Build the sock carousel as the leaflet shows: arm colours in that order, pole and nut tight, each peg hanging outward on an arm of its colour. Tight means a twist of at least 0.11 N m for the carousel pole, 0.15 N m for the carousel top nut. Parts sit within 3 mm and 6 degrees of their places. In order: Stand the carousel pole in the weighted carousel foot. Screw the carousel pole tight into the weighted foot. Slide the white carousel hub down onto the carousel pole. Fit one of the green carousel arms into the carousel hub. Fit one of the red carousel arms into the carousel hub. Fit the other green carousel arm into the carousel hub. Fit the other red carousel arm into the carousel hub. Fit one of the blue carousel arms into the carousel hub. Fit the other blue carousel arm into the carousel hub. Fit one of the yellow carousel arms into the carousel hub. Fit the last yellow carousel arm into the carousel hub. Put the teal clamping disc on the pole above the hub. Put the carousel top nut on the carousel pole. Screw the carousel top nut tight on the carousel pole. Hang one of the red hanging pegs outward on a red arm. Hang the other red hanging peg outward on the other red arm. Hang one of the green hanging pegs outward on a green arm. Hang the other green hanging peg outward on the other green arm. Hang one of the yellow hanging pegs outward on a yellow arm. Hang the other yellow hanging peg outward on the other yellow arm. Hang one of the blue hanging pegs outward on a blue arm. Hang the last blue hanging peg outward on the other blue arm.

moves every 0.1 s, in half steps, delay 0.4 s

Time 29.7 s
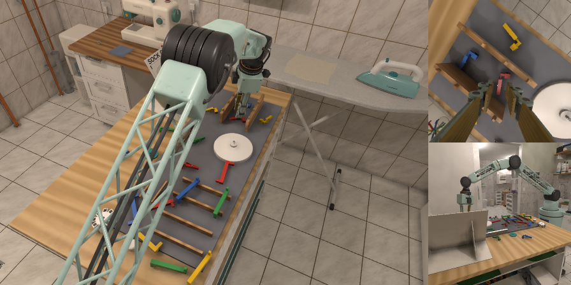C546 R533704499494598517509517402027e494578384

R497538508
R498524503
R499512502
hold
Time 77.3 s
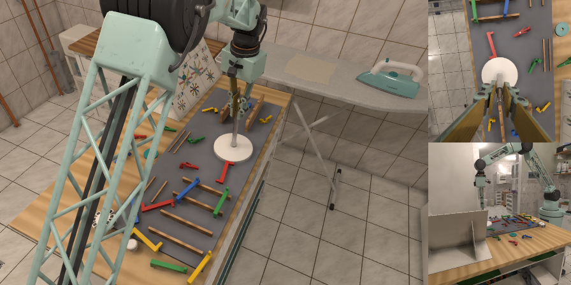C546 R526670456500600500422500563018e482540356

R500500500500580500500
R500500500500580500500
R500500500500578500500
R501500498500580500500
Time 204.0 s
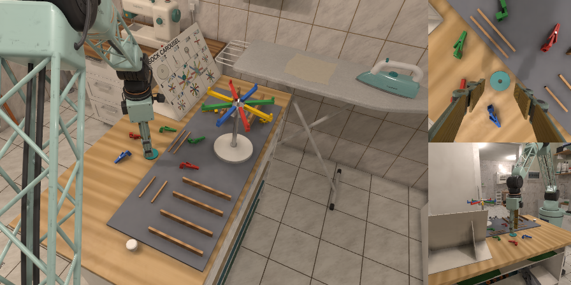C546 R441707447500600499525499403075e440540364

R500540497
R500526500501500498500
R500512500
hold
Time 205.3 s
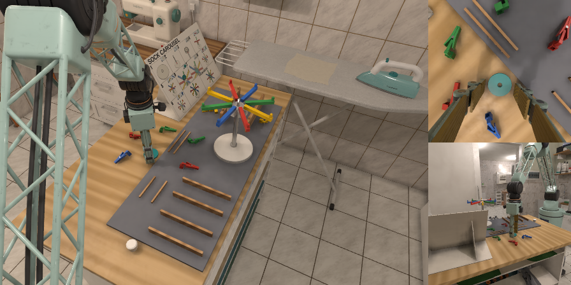C546 R442716447500600500525500403067e440543368

R500500500500500500490
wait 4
R504472495500494500500
R509448492500484500500
R516454482500470500500
R521486476499458502500
R527500468497448500500
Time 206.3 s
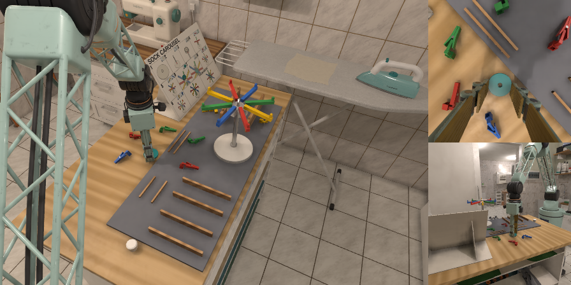C546 R442716447500600500525500403054e440543368

R530498465498442499500
R531500463498440499500
R531498463498440499500
R531498463498440499500
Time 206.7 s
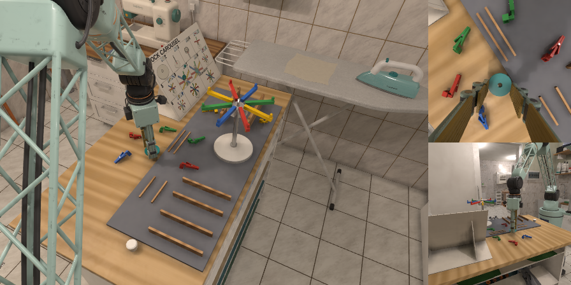C546 R444709444500600501541501409054e442538362

R530498465500440500500
R527500468498444499500
R525500471498452499500
R517514478498466499500
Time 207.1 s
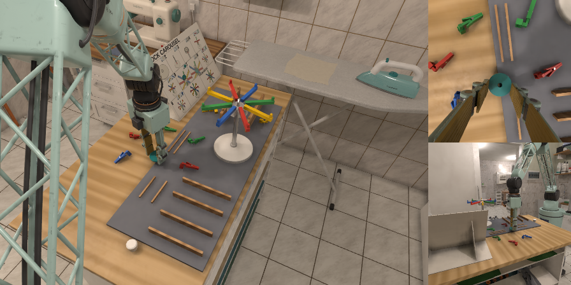C546 R450708437500600501576501435054e445535358

R510524487498480499500
R504520495
R501506498500498500500
hold
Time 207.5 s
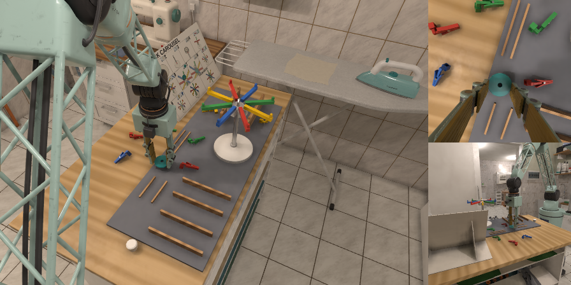C546 R457708428499600501598501478054e449532354

R500500500500500500500
R500500500
R500504500
R500508500
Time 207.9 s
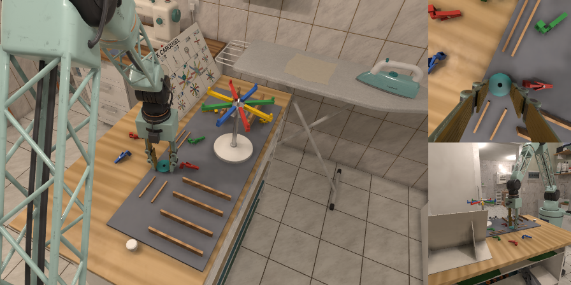C546 R459712427500600500599500487054e450533356

R500510500
R500510500
hold
R500502500
R500500500
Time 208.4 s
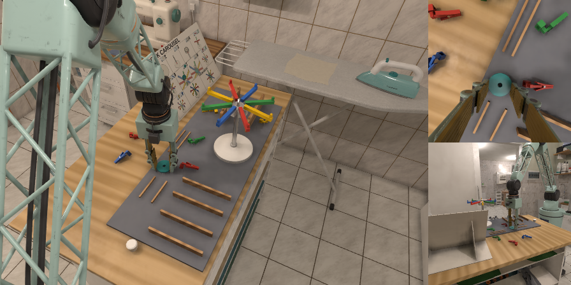C546 R459712427500600500599500487054e450534356

hold
hold
hold
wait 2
R500500500498500499516
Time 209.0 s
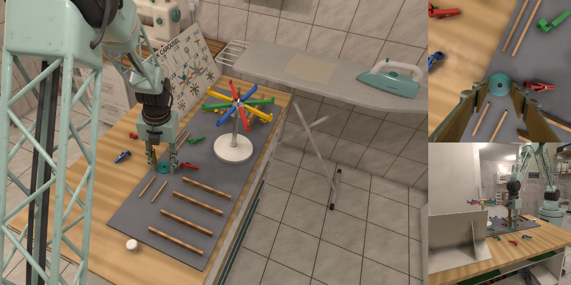C546 R459714427500600500599500487054e450534357

hold
hold
hold
hold
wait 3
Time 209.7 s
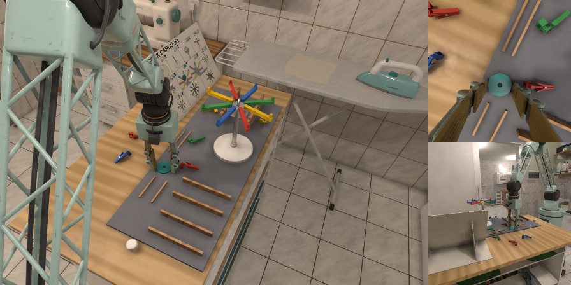C546 R459714427500600499599500487070e450534357

R499466502500492500504
R499436502500482500500
R499440502500468500500
R499468507500454500500
R500484510499442502500
R499484507500438500500
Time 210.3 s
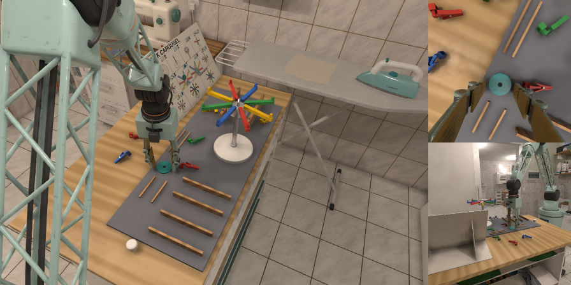C546 R459709427500600500600500492074e450533356

R499490507500442500500
R499494504500448500500
R499514504500462500500
R499530502500478500500
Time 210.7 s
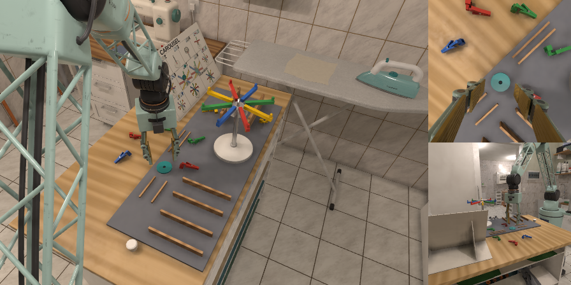C546 R459702428500600500596500529075e449529351

R499524502500490500500
R500508500
hold
hold
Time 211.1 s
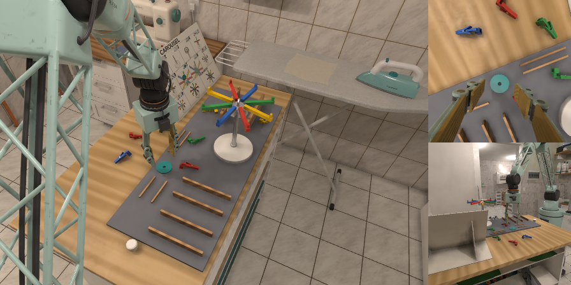C546 R458702429500600500581500558075e449529351

R501520498
R501540498
R502546501
R500532500
R500516500
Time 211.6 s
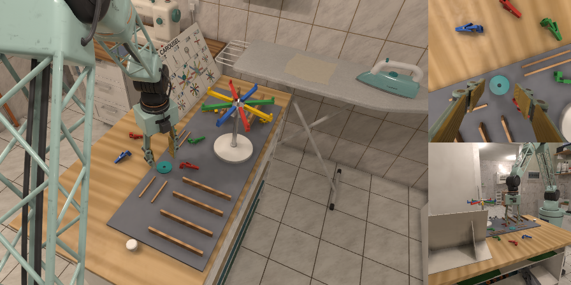C546 R458705429500600500579500562075e449531353

hold
hold
hold
R500500500500500500460
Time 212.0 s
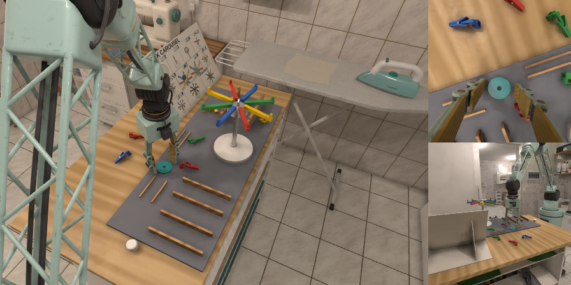C546 R459712429500600499579500562075e450535358

R500500500500500500460
R500500500500500500460
hold
hold
hold
